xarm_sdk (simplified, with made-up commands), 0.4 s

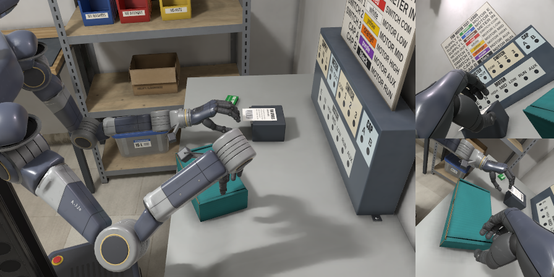R 523 -279 934, -4 3 -100, 32 95 2, 28, tips 15 25 125, 21 68 126, 4 68 125, -12 69 122, -27 71 109. L 653 5 899, 81 -29 -50, -47 17 -86, 34, tips 15 -22 124, 21 -72 125, 4 -71 125, -13 -72 121, -28 -74 109. Base. Camera 310 -941 1614, 21 77 -61, 95 -29 -4
right.set_servo_cartesian([523.1, -279.0, 934.2, 179.1, -2.9, 161.6])
right.set_gripper_position(247)
right.move_thumb(15.1, 25.3, 124.8)
right.move_index(20.9, 68.1, 125.8)
right.move_middle(4.3, 68.3, 125.4)
right.move_ring(-12.3, 69.1, 121.7)
right.move_little(-27.2, 70.7, 109.4)
left.set_servo_cartesian([653.3, 4.5, 898.8, -120.2, -0.1, -109.5])
left.set_gripper_position(301)
left.move_thumb(15.2, -22.4, 124.5)
left.move_index(20.7, -71.5, 125.1)
left.move_middle(3.8, -71.3, 125.0)
left.move_ring(-12.6, -71.9, 121.3)
left.move_little(-27.7, -73.9, 108.9)
base.move(0.0, 0.0, 0.0)

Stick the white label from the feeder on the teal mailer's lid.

right.set_servo_cartesian([523.0, -279.1, 934.3, 179.1, -2.9, 161.5])
right.set_gripper_position(249)
right.move_thumb(15.2, 25.0, 124.8)
right.move_middle(4.3, 67.6, 125.0)
right.move_little(-27.2, 71.4, 109.4)
left.set_servo_cartesian([664.4, 25.5, 892.1, -118.0, -0.1, -109.7])
left.set_gripper_position(215)
left.move_thumb(15.2, -28.4, 124.4)
left.move_index(20.7, -67.5, 125.1)
left.move_middle(3.8, -66.3, 125.0)
left.move_ring(-12.6, -67.9, 121.3)
left.move_little(-27.7, -68.0, 108.9)
base.move(0.0, -0.1, 0.0)
